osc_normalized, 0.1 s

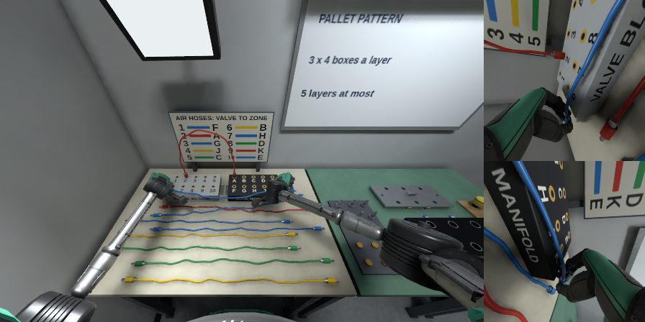R 555 -218 44, 11 -69 -71, 99 12 4, 8, tips 16 34 125, 24 56 126, 6 59 126, -10 40 59, -21 40 53. L 548 382 44, 6 64 -77, -100 9 -1, 9, tips 16 -34 125, 23 -59 126, 6 -57 126, -10 -41 59, -21 -40 53. Base. Head 0 40. Camera 90 0 617, 76 0 -65, 0 -100 0

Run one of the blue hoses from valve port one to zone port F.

[0.000, 0.023, 0.069, 0.097, 0.009, 0.000, 1.00, 0.000, 0.000, 0.000, 0.000, 0.000, 0.000, 0.000, 0.000, 0.000, 0.000, 0.000, 0.000, 0.000, 0.000, 0.000, 0.001, -0.017, 0.071, -0.086, 0.000, 0.001, 1.00, 0.000, 0.000, 0.000, 0.000, 0.000, 0.000, 0.000, 0.000, 0.000, 0.000, 0.000, 0.000, -0.001, -0.008, -0.003, 0.000, 0.000, 0.000, 0.000, 0.000]
